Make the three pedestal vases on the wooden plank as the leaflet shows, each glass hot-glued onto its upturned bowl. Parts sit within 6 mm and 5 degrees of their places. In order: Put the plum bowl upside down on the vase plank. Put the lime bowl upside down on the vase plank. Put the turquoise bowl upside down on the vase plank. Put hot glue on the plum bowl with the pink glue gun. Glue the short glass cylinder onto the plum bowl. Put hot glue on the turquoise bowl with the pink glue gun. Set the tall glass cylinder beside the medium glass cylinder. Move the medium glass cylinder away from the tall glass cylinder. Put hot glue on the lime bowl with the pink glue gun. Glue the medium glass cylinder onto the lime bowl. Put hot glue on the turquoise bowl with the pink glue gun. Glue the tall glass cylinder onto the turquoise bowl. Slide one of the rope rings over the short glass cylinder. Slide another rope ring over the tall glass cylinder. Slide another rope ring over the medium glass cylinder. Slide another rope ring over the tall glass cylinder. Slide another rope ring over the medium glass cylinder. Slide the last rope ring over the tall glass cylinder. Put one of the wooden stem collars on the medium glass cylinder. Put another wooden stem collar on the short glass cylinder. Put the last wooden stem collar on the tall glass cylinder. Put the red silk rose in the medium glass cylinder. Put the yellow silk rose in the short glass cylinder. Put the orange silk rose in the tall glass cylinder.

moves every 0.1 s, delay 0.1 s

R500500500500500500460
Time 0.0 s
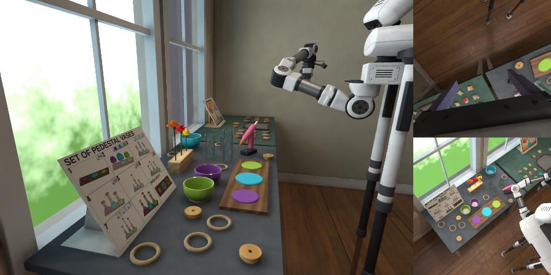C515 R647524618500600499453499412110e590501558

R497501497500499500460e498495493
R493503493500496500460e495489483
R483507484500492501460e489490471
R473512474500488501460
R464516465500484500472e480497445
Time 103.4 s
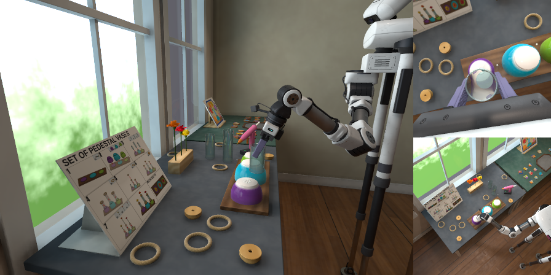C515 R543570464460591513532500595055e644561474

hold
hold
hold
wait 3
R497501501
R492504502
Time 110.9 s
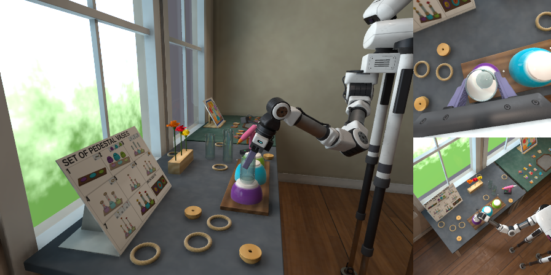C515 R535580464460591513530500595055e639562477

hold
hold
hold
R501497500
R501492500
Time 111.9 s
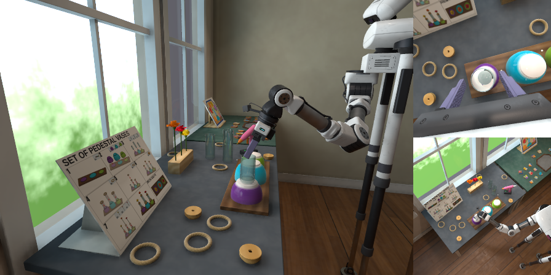C515 R536567464460591512530501595075e638557475

R501478500
R500488501
R500495500
hold
hold
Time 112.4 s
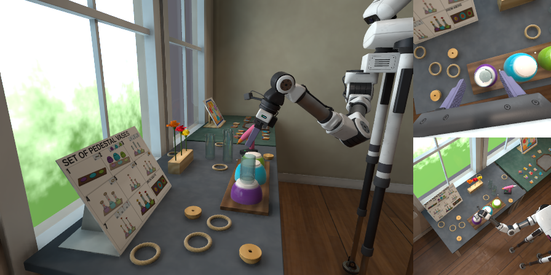C515 R537559464460591512530500595075e636551474

hold
B500498500
B497491500
B492482501
B487474501
B484468501
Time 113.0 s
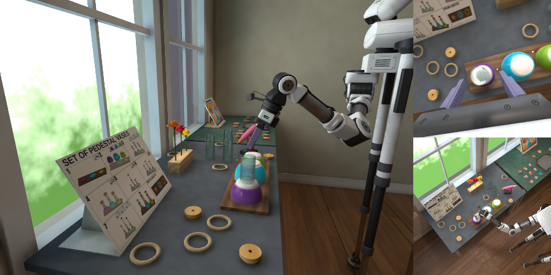C515 R540559467460591512530500595075e639551476

B483464501
B483462501
B484464501
B485469501
B488476501
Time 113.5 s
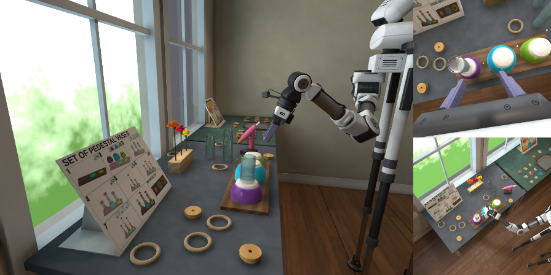C515 R557559479460591512530501595075e655551488

B492484501
hold
hold
hold
hold
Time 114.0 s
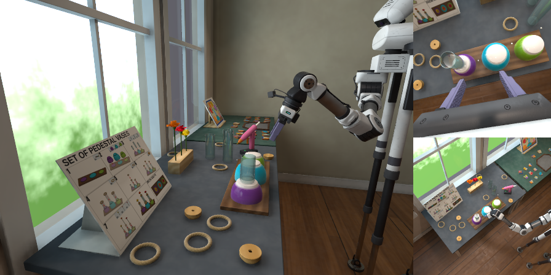C515 R562559482460591512529500596075e661551493

hold
hold
hold
R500502507501501501494
R501505516503503502500
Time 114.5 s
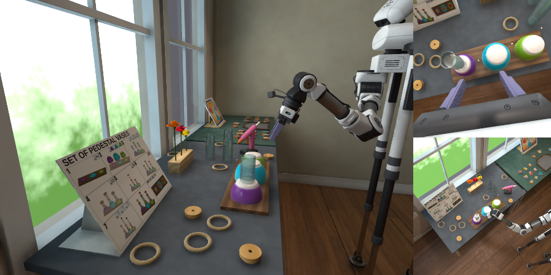C515 R562559482460591512530500596075e661551493

R502511530506507505500
R503515544509510507500
R505519556511512509500e513540516
R506521563513513511500e515544521
R506523566514513512500e516546526
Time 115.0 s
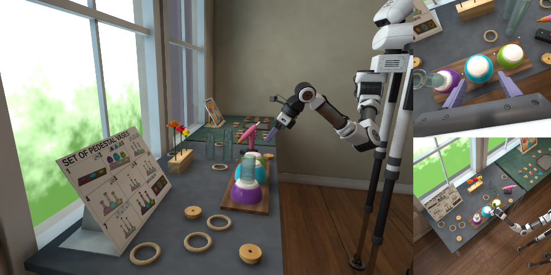C515 R563566503452582531544492589069e665564498

R506522567513513513500e515546531
R506522567513513513500e516544535
R507522567513513514500e517541538
R507521566513512514500e518538541
R507521565513511514500e519536543
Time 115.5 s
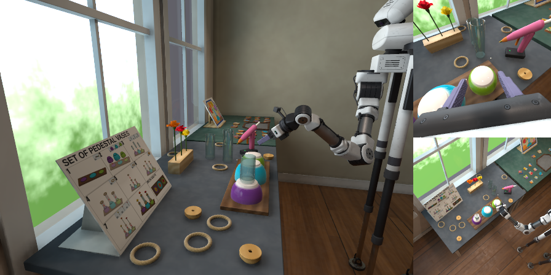C515 R566577539446559560566487574069e673587514

R507520565513511515500e519532545
R508520565513510516500e520528546
R508520565513510516500
R508520563512509515500
R507518558511508514500
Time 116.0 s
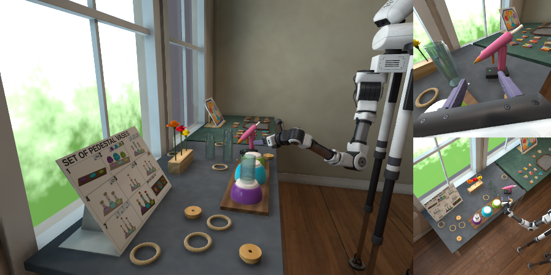C515 R570587573446527580581492557069e683603538

R506516550510506513500
R505511535508504509500
R503507521505503505500
R501503509502501503500
hold
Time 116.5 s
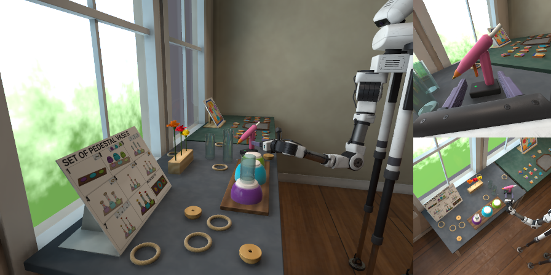C515 R572593592450507587587500550069e689608552

hold
hold
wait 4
R500500499
hold
hold
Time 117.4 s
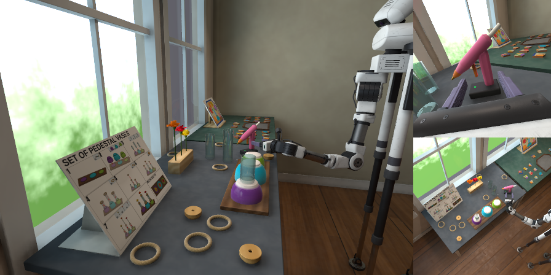C515 R573593592450507586587500550069e689608553

hold
R497502505
R494504511500501500500
R490505519
R487505523
R486505525
